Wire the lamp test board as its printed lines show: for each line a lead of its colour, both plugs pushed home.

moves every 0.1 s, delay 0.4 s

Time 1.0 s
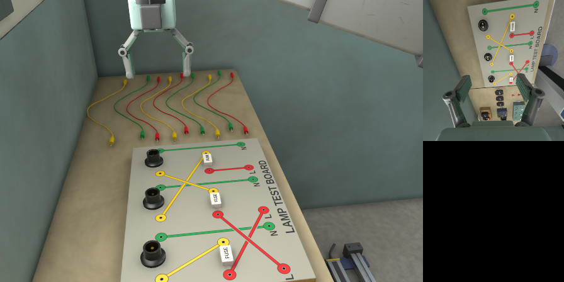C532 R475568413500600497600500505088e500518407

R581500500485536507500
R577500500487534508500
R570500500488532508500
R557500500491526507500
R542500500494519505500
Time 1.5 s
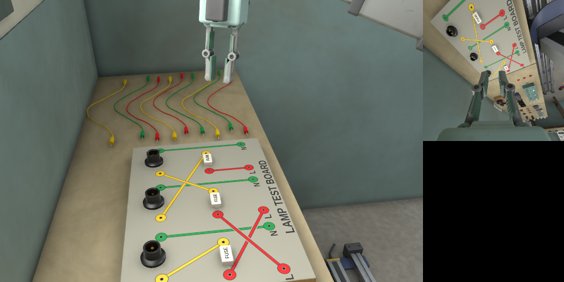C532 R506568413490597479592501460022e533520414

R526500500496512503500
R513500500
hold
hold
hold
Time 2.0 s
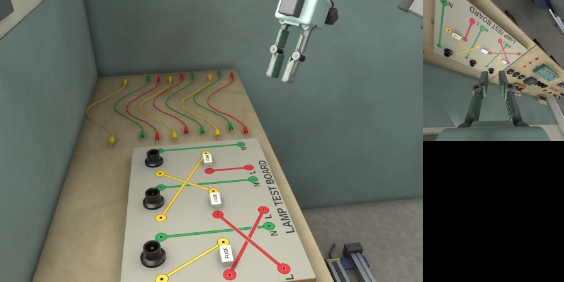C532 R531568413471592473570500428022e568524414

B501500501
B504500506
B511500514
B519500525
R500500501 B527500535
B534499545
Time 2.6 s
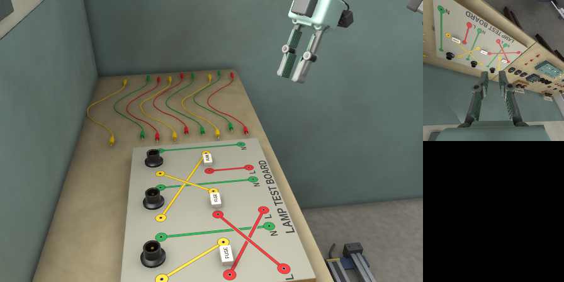C532 R535568413467591473564500423022e572525414

B542497554
B549495562
B555492568
B559489574
B563485579
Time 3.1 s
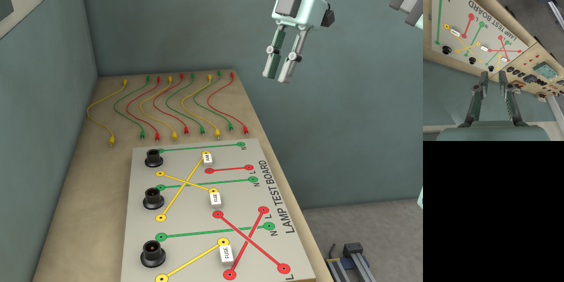C532 R529568412470591470570500428022e564525416

B566481583
B567476585
B566471586
B564468585
B561465583
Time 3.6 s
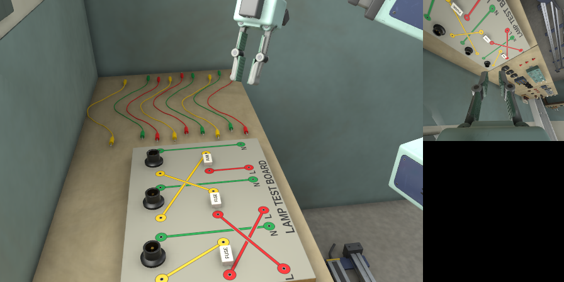C532 R513568410479591464586500449022e547525423

B555463580
B550462577
B544463571
B537464565
B530467557
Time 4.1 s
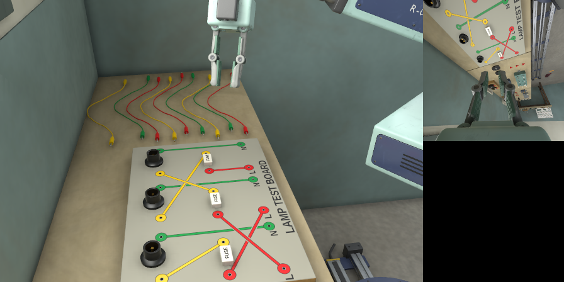C532 R505568406491591459597500478022e534525429

B525472549
B519477539
B513482530
B508488520
B504494510
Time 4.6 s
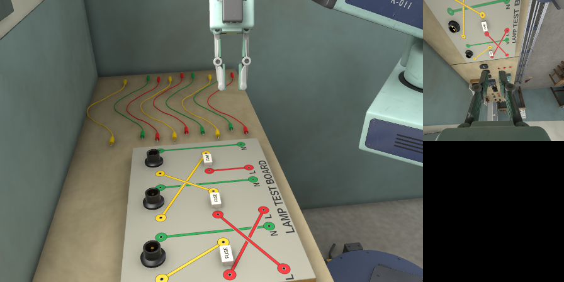C532 R509568402501591458600500502022e531525431

hold
hold
hold
hold
hold
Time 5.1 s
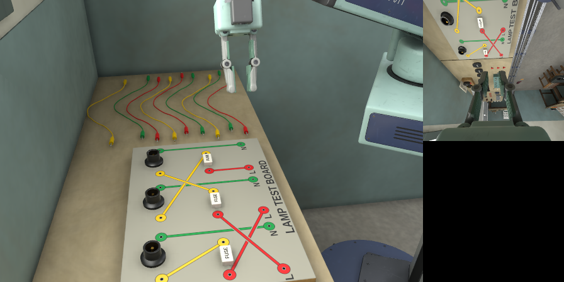C532 R512568401505591458599500512022e531525432

R499503506499499500500
R498507514498499500500
R497514528496497500500
R496521541494496499500
R495528555492495499500
R494533565491494498500
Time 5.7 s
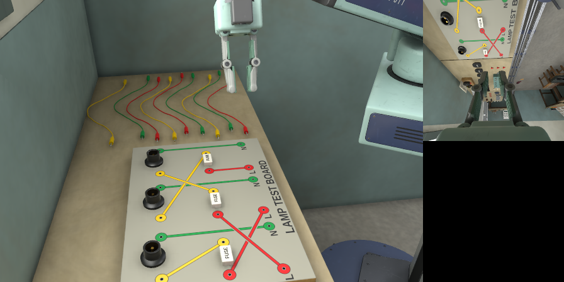C532 R512568401505591458599500512022e531525432

R496536571491495498500
R498537573491496498500
R501538573491498499500
R503539573492499499500
R506539573492500498500
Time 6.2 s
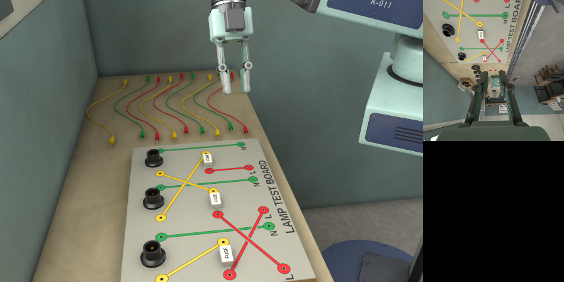C532 R510575414508587452599500516022e529533448

R508539573492502498500
R511539573492503498500
R513539573492504498500
R514539572493504499500
R515539572493504498500
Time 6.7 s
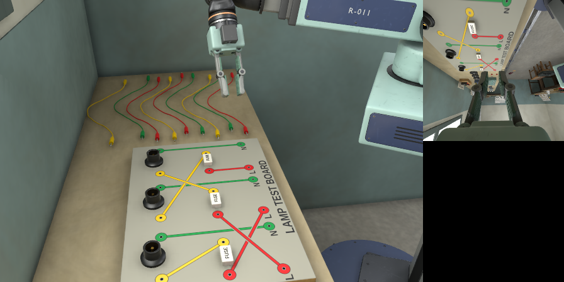C532 R510591446512579440598500521022e528549476

R516539569492503498500
R515539564492503498500
R513536552492502498500
R510533538492502499500
R507525522494501499500
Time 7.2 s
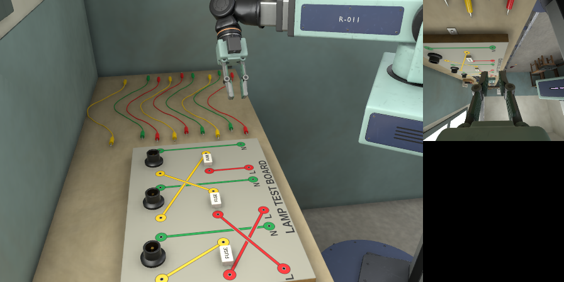C532 R515606474511571430599501516022e532564503

R504518510496501499500
R501510503498500499500
R500505500
hold
hold
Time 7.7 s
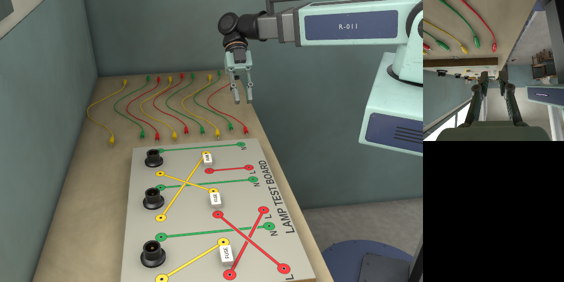C532 R520619493509563423599501512022e535580524

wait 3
R500503498500501500500
R501507495499502500500
R502515489498503500500
R503522484498504500500
R503528482498505500500
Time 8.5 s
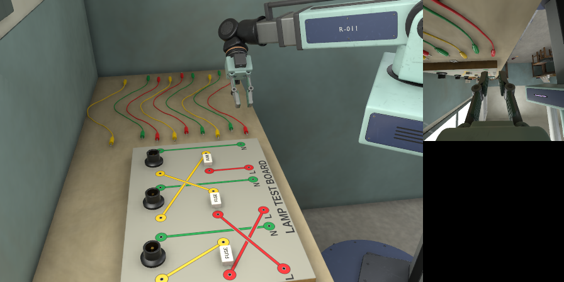C532 R521623494510560421599500512022e535583525

R503530483498505500500
R502525488
R501519492499502500500
hold
R500506499
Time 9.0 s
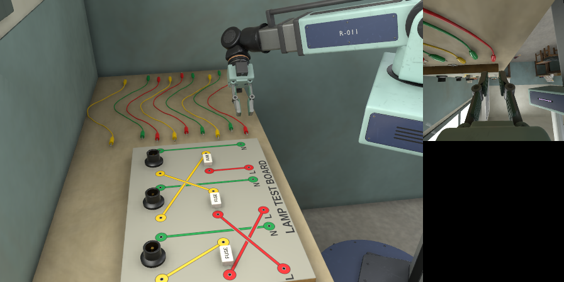C532 R521629490507559419600500508022e537588522

hold
hold
hold
hold
hold
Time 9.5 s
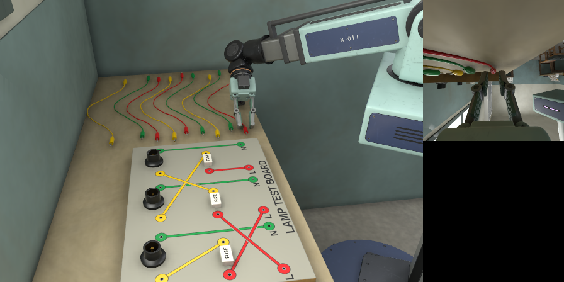C532 R522636487504557418600500505022e539595520

R500501500
R500502500
R500504500
R500505500
R500505500
R500505500
R500500500
hold
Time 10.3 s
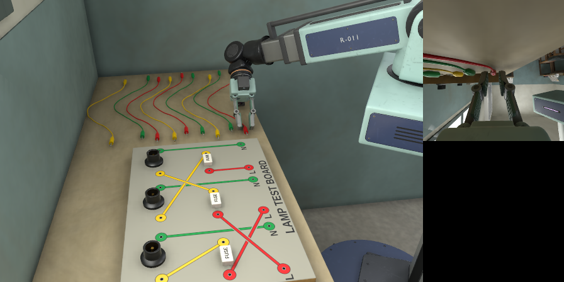C532 R522637487504557418600500505022e539595520

hold
hold
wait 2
R500500500500500500478
hold
hold
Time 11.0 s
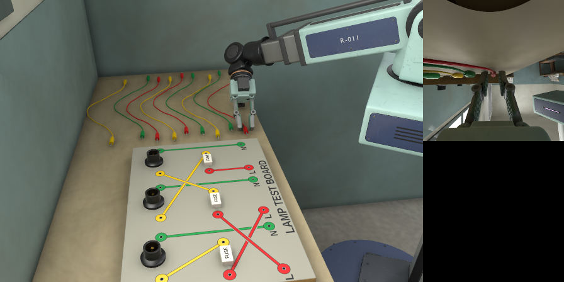C532 R522637487504557418600500505022e539596520

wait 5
R500499499
R500495499e500495499
R500487500e500487500
R500477500e500477500
R500469500e501469500
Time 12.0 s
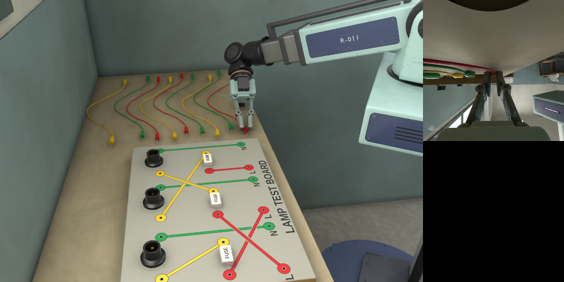C532 R522637487504557418600500505010e539596520

R500465500e501466500
R500466500e501466500
R500467500e501467500
R500471500e500471500
R500478500e500477500
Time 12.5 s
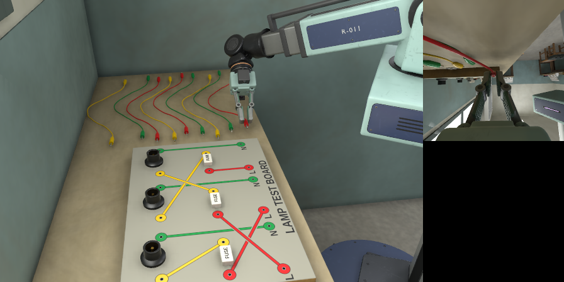C532 R522630487504557418600500505010e539590520

hold
hold
hold
hold
R496496495504500500500
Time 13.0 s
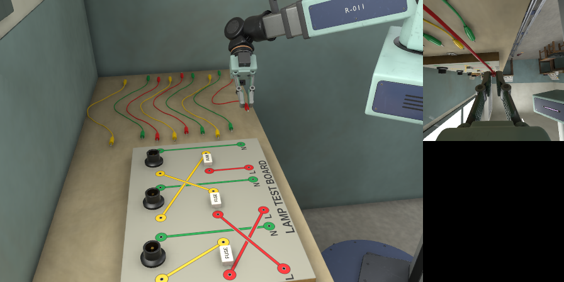C532 R522618487504557418600500505010e539578520

R491493488509500500500
R481487475518500501500
R473483464526500502500
R468480455533500502500
R466478450536500503500
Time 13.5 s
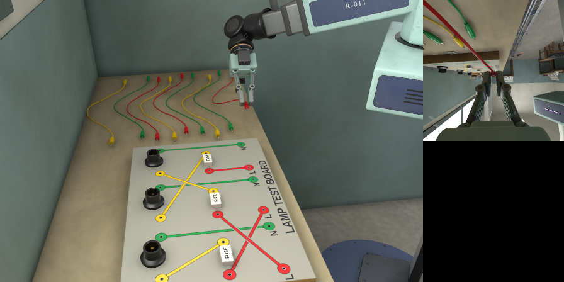C532 R521617486504559419600500505010e538576519

R468479448538500503500
R473481448538501504500
R479485448538501503500
R487488449538501503500
R497493450538501503500
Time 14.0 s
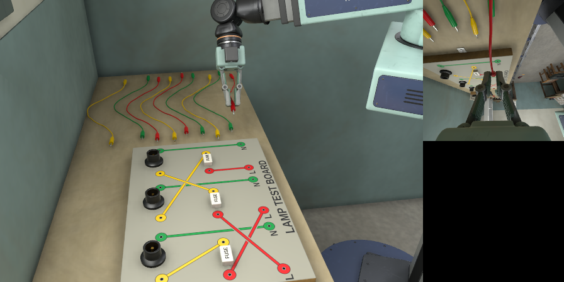C532 R510611471504585447600499506010e532559497

R505497450538501503500
R515503451538501503500
R524509451538501502500
R532516453538501502500
R535524458533501502500
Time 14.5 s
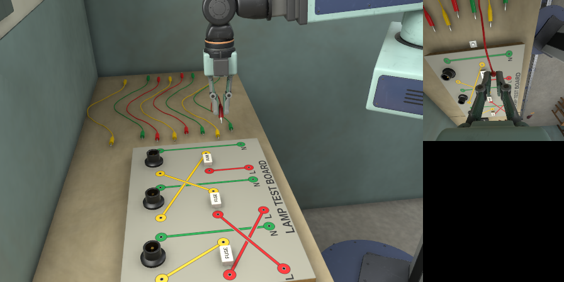C532 R504606453501600492600499505010e528547458

R533530466527500502500
R524532477519500501500
R515531487511500500500
R507525494
R503518498
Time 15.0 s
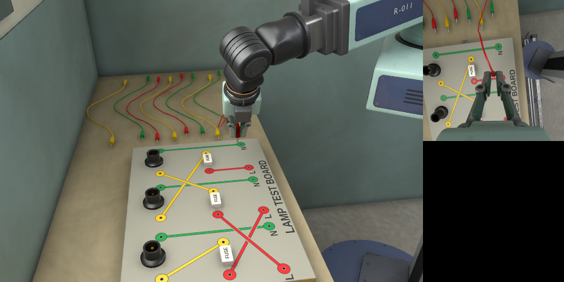C532 R514611433498589546600500503010e536554420

R501510499
R501505499500500500500
hold
R500500500
hold
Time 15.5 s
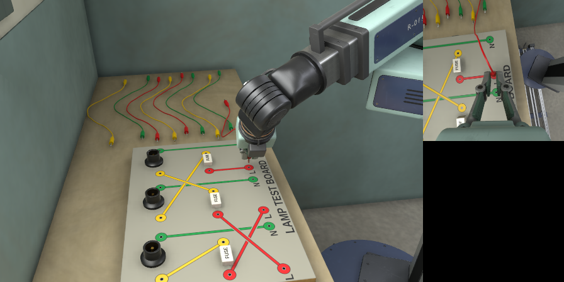C532 R519622428498582557600500503010e541567408

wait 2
R500502500
R500504500
R500506500
R500508501
R500508501
R500507500
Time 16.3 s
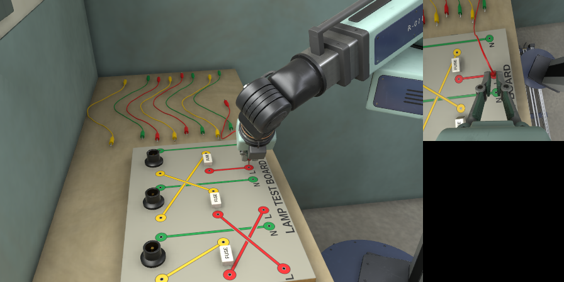C532 R520622428498582557600500503010e541568408

R500505500
hold
hold
R500501500
hold
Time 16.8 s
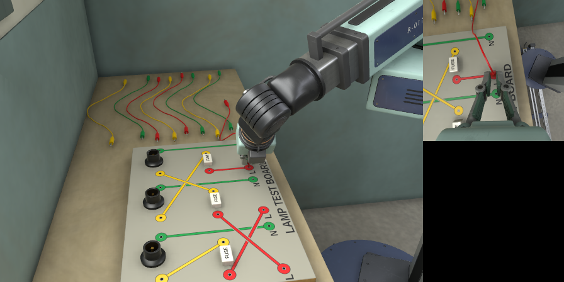C532 R520625428498582557600500503010e541570408

hold
R500503500
R500505500
R500509500
R500512500
R500513500
R500512500
hold
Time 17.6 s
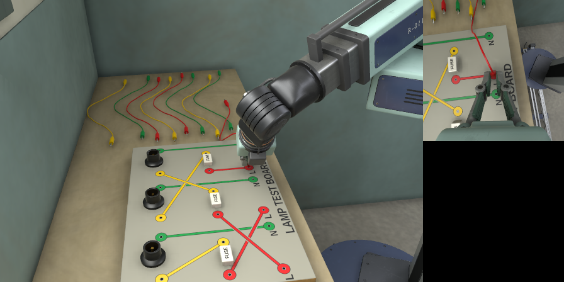C532 R520626428498582558600500503010e541571408

hold
R499504500
R499501500
R499500500
hold
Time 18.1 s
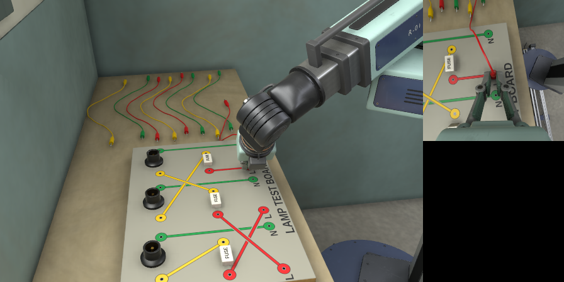C532 R520628428498581558600500503011e540573408

hold
R500500500500500500510
hold
hold
R500500500
hold
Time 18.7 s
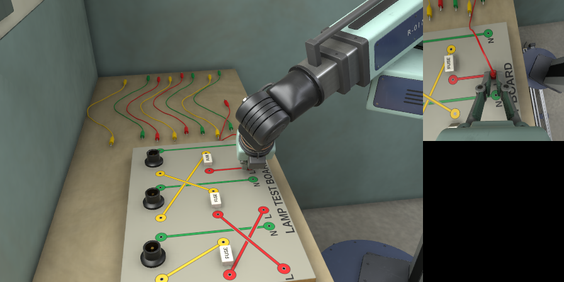C532 R520628428498582557600500503010e540573408

hold
R500493499
R499485498499499500500
R495473497498497500500
R489465498495493500500
R477462504489485498500
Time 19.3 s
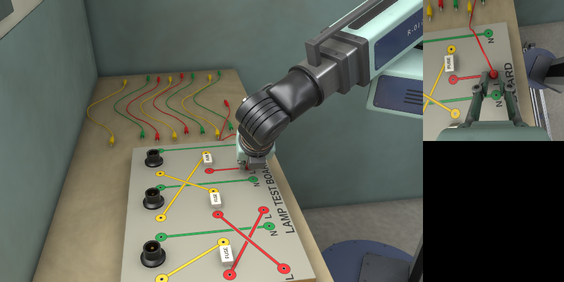C532 R520628428498582558600500503021e540573408

R466466513483477497500
R457475524477466493500
R453484532473458491500
R458491538473453487500
R465494542474450485500
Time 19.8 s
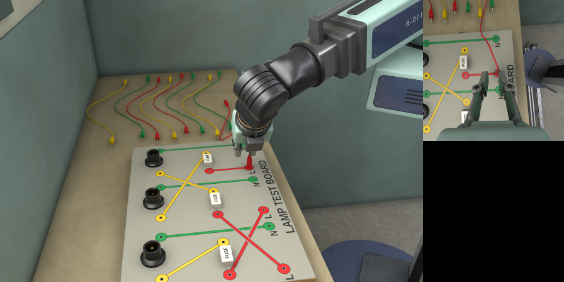C532 R515617428494586551599499512021e540564410

R477496546478447482500
R487498549481444479500
R497500552485442477500
R504502554489440475500
R510503556494440474500
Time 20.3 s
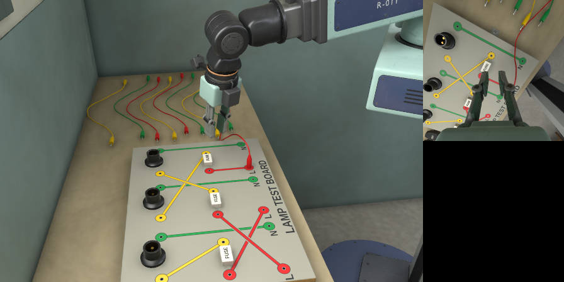C532 R500611441492599513577498564021e530552436

R514505557498439474500
R516507558503439474500
R517508559507439474500
R517510560512439475500
R516511561515440477500
